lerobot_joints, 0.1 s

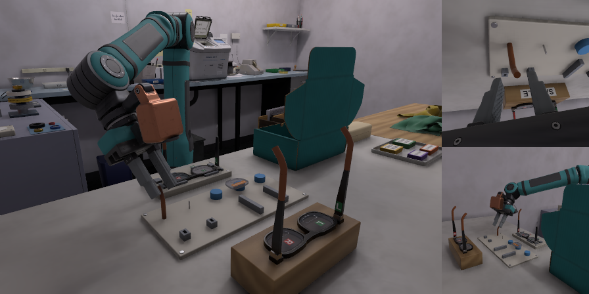R joints 32 -14 120 39 62 -81, 548 -162 75, 51 34 -79, -55 83 0, 33. Camera 1012 -262 304, -86 40 -32, 43 91 0
{"j1.pos": 32.4, "j2.pos": -13.7, "j3.pos": 120.5, "j4.pos": 38.9, "j5.pos": 62.2, "j6.pos": -81.2, "grip.pos": 30}

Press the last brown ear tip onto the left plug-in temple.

{"j1.pos": 32.5, "j2.pos": -13.1, "j3.pos": 122.0, "j4.pos": 39.6, "j5.pos": 61.0, "j6.pos": -83.2, "grip.pos": 30}
